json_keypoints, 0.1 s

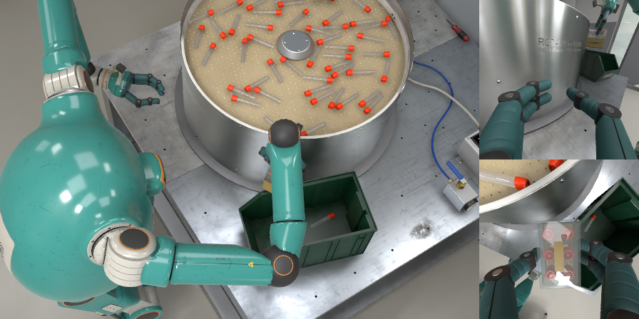R 498 -63 985, 15 14 -98, 64 -77 -1, 50, tips 0 -34 145, 12 33 146, -12 33 146. L 283 358 853, 79 -61 -9, -61 -79 4, 22, tips 0 20 146, 12 -19 147, -12 -19 147. Base. Camera 13 -798 2522, 22 45 -87, 93 -37 4
{"right": {"points": [480.5, -79.3, 1102.7, 475.9, -35.4, 985.7, 520.5, -89.7, 984.7], "thumb": [0.0, -34.0, 144.7], "index": [11.5, 33.5, 146.3], "middle": [-11.5, 33.2, 146.3]}, "left": {"points": [188.4, 431.4, 863.6, 269.9, 341.5, 853.4, 295.6, 374.8, 851.9], "thumb": [0.0, 20.1, 145.6], "index": [11.5, -19.4, 146.9], "middle": [-11.5, -18.8, 146.6]}, "base": [0.0, 0.0, 0.000]}

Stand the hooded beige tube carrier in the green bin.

{"right": {"points": [518.2, -110.3, 1108.6, 525.8, -73.5, 991.3, 553.4, -121.4, 991.1], "thumb": [0.0, -6.1, 136.2], "index": [11.5, 11.0, 140.7], "middle": [-11.5, 10.7, 140.7]}, "left": {"points": [188.3, 431.4, 863.7, 269.7, 341.3, 853.6, 295.7, 374.9, 852.1], "thumb": [0.0, 20.8, 145.3], "index": [11.5, -19.6, 147.2], "middle": [-11.5, -19.2, 146.0]}}
